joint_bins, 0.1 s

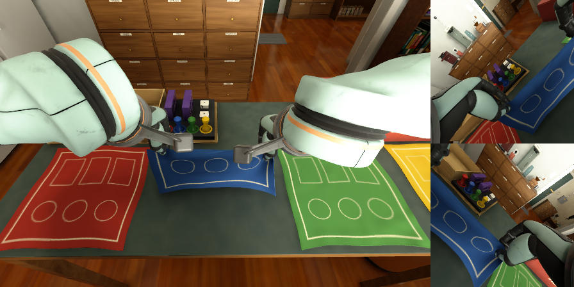R joints 141 64 -104 132 -130 83 -103, 494 -92 115, 0 0 -100, 100 0 0, 0, tips 10 37 102, 16 49 105, 2 50 105. L joints 104 60 -56 131 113 -126 134, 492 96 133, -1 0 -100, -100 0 1, 0, tips 14 -38 102, 19 -47 105, 2 -44 103. Torso joints 94. Base. Head 0 28. Camera 266 0 403, 67 0 -75, 0 -100 0

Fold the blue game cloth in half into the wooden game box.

128 127 128 127 128 129 128 0 128 128 128 128 128 128 128 128 128 127 129 129 129 128 129 127 0 128 128 128 128 128 128 128 128 128 128 128 132 128 128 128
